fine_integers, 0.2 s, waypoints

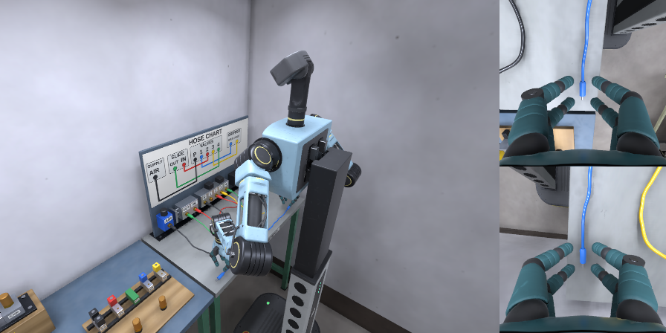R 169 -308 65, -1 4 -100, 99 11 0, 25, tips 18 -21 131, 19 20 131, -19 20 131, -19 -20 131. L 177 258 65, 0 -4 -100, -100 0 0, 24, tips 19 20 131, 19 -20 131, -19 -20 131, -19 20 131. Base. Camera -306 810 892, 50 -74 -45, -82 -58 4
16896,-30847,6508,-20761,-23147,-412,2508,1837,-2079,13106,1857,2049,13083,-1857,2035,13108,-1857,-2037,13085,17711,25764,6483,21985,-22050,526,2413,1875,2009,13085,1857,-2024,13120,-1857,-2016,13119,-1857,2016,13095,0,0,0

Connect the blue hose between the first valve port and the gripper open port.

17005,-30826,3287,-20860,-23076,-425,2510,1808,-2136,13106,1857,2079,13118,-1857,2066,13134,-1857,-2014,13078,17725,25703,3237,21978,-22058,531,2403,1874,2061,13115,1857,-2017,13124,-1857,-2080,13132,-1857,2064,13081,-10,1,-1
